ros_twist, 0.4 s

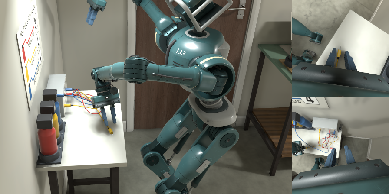R 431 -341 360, 38 7 -92, 17 -98 0, 27. L 420 65 57, -9 48 -87, 98 17 -1, 27. Base. Camera 645 1280 966, -25 -81 -53, -96 28 3

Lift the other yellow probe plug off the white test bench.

right_twist: {linear: {x: 0.000, y: 0.000, z: 0.000}, angular: {x: 0.00, y: 0.00, z: 0.00}}
right_gripper: {position: 0.027}
left_twist: {linear: {x: 0.002, y: -0.005, z: -0.049}, angular: {x: 0.00, y: 0.00, z: 0.00}}
left_gripper: {position: 0.027}
cmd_vel: {linear: {x: 0.000, y: 0.000}, angular: {z: 0.000}}
